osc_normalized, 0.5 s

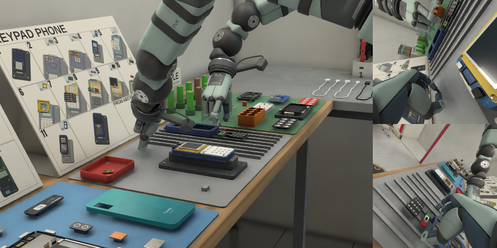R 491 -124 31, -7 1 -100, -3 100 1, 22, tips 13 16 90, 14 64 92, 5 37 62, -8 33 56. L 603 36 13, 36 2 -93, -33 94 -11, 3, tips 15 -27 90, 15 -48 91, 5 -37 57, -8 -35 50. Base. Camera 62 909 354, 43 -86 -28, -90 -44 -2

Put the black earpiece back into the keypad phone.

[0.000, 0.000, 0.000, 0.000, 0.000, 0.000, 0.45, 0.000, 0.000, 0.000, 0.000, 0.000, 0.000, 0.000, 0.000, 0.000, 0.000, 0.000, 0.000, -0.039, 0.028, -0.002, 0.191, -0.289, -0.397, 0.99, 0.000, 0.000, 0.000, 0.000, 0.000, 0.000, 0.000, 0.000, 0.000, 0.000, 0.000, 0.000, 0.000, 0.000, 0.000]
